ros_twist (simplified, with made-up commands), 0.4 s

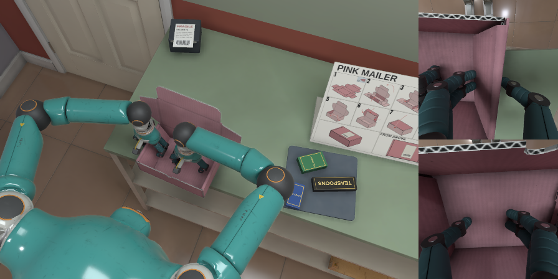R 445 -42 19, 0 0 -100, 7 100 0, 60, tips 0 -38 145, 12 39 146, -12 38 146. L 455 101 35, 0 -2 -100, 8 100 -2, 41, tips 0 30 145, 12 -28 146, -12 -28 146. Base. Camera 10 -302 1232, 41 17 -90, 35 -94 -2

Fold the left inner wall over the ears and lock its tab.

right_twist: {linear: {x: 0.000, y: 0.000, z: 0.000}, angular: {x: 0.00, y: 0.00, z: 0.00}}
right_gripper: {position: 0.058}
right_thumb: {thumb_x: 0.000, thumb_y: 0.000, thumb_z: 0.000}
right_index: {index_x: 0.000, index_y: 0.000, index_z: 0.000}
right_middle: {middle_x: 0.000, middle_y: 0.000, middle_z: 0.000}
left_twist: {linear: {x: 0.000, y: 0.004, z: -0.027}, angular: {x: 0.02, y: -0.01, z: 0.00}}
left_gripper: {position: 0.028}
left_thumb: {thumb_x: 0.000, thumb_y: -0.015, thumb_z: -0.002}
left_index: {index_x: 0.000, index_y: 0.012, index_z: -0.001}
left_middle: {middle_x: 0.000, middle_y: 0.015, middle_z: -0.001}
cmd_vel: {linear: {x: 0.000, y: 0.000}, angular: {z: 0.000}}
